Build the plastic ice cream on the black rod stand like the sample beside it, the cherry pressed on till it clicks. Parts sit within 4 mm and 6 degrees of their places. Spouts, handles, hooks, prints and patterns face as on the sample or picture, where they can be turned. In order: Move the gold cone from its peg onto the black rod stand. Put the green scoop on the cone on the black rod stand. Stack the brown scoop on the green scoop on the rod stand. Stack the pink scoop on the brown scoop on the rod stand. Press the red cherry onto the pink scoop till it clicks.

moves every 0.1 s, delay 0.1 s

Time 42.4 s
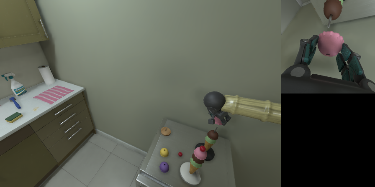C534 R613632376556576532452499588059e671570282

hold
R500499499
hold
R499501500
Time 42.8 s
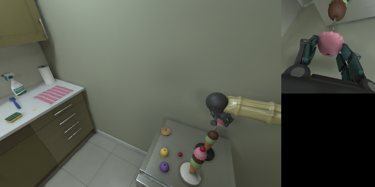C535 R614632374557576531452500588059e673571279

R498510500e500506502
R497519500e500508503
R498521500e500508503
R499516500
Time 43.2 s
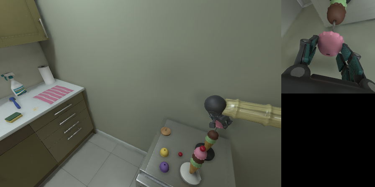C535 R614637374557576531452500588059e672572280

R499514499
R499515499
R499522500
R499528500
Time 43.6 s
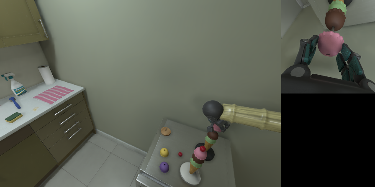C535 R614646374557576531452500588059e672575282

R499523500
R499514499500500500519
R499505500
hold
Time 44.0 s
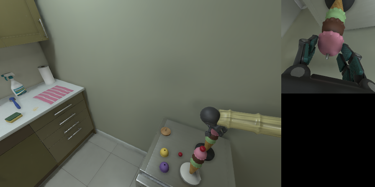C535 R614653374557576531453500588070e671577284

hold
hold
hold
R492491495
R483484491500500501500
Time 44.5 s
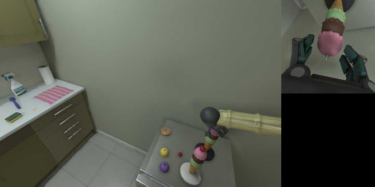C535 R614653374557576531453500588078e671576284

R478484490498505503500
R477490491497510506500e493497515
R477498494496514509500e493500516
R478505494496516510500
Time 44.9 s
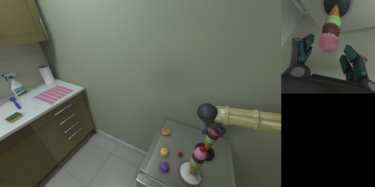C535 R606648370555579526459499591078e670575288

R478510495496516510500
R477513496497516511500
R475518498498516511500
R474523499499515511472
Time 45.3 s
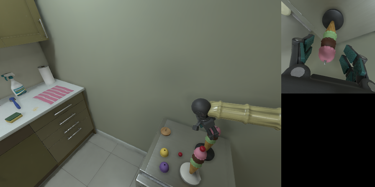C535 R597652368546588509481500598078e666576294

R473528499499515511500
R473531499500516511500e493517512
R472535500501516511500e495520510
R472538500502515512500e494522508
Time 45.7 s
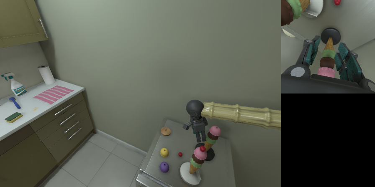C535 R584664367531595498508500600050e661582302

R471540500503515512500
R472544500503516511500
R474544501504515511500
R476543500504514510500e497524502
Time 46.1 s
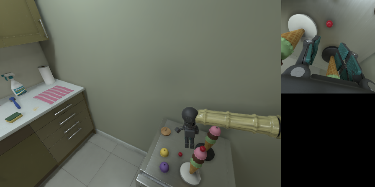C535 R572683368514599496531500595050e658592306

R482535499504511508500e499521499
R488525499503508506500e500515498
R494512499
R498504499501501501500
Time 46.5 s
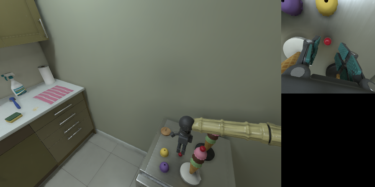C535 R565696367503600498545500590050e657598306

hold
hold
R501511499
R503523499
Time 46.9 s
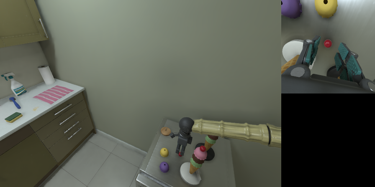C535 R565697367503600499545500589050e658599306

R504531498
R504530498
R503522498e499513498
R502512498e500507498
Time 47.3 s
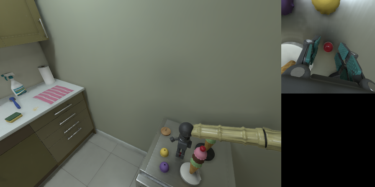C535 R567708367503600499545500589050e656602307

R501505499e501503498
Re501501499
hold
R499499500500500500460
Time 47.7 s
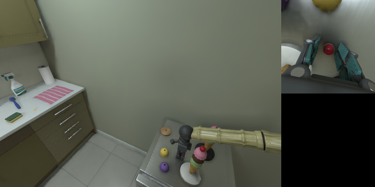C535 R567711366503600499545500589050e657605306

R499499500500500500460
R499500500500500500460
R500500500500500500464
hold
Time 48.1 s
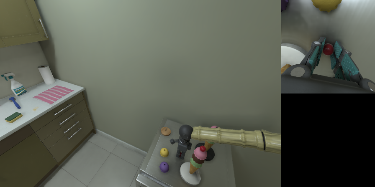C535 R567711366503600499545500589025e657605306

hold
R500498500
R500488500
R501475500
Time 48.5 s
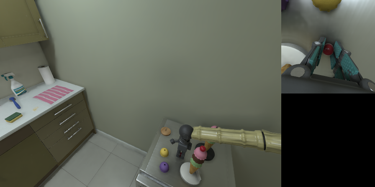C535 R567709366503600499545500589024e657604306

R505461501
R510451503
R515447505e513479484
R518447506e513482482
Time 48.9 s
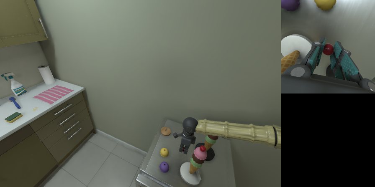C535 R571693367503600499545499590024e660597303

R521448507
R522448508
R522449508
R522449508
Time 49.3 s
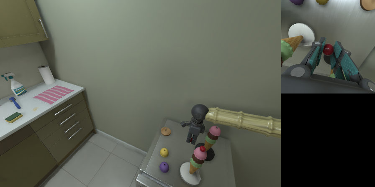C535 R580671370503600499545499589024e666589295

R523449507e509485483
R525450507e507488485
R529453506
R533457504
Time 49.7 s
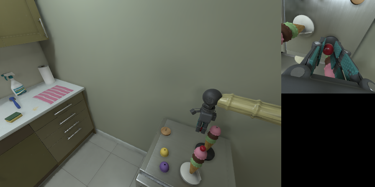C535 R592647374503600499545500590024e671580285

R540468500
R544477497
R538488496
R526494497
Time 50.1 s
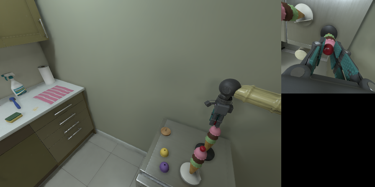C535 R609637373502600499545500589024e675578274

R513498500
hold
hold
R499500499
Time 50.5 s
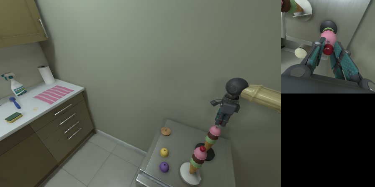C535 R613636373503600499545500589024e676578272

R499501499
R498508499
R497515500
R498516500
